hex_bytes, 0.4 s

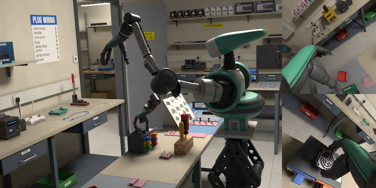R -29 621 2194, 1 100 0, -88 1 48, 56, tips 15 11 124, 24 82 125, 6 82 125, -10 43 56, -22 41 51. L -126 138 1666, 0 100 0, 92 0 -40, 96, tips 15 12 123, 21 -106 124, 4 -106 125, -13 -107 122, -28 -104 102. Base. Camera 763, -1 18 98, 100 6 0

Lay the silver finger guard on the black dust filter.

80080080080080080064E7F67897FE804841802802840804800800800800800800800800800800800800000800800800800800800800800800800800800800800800800800800
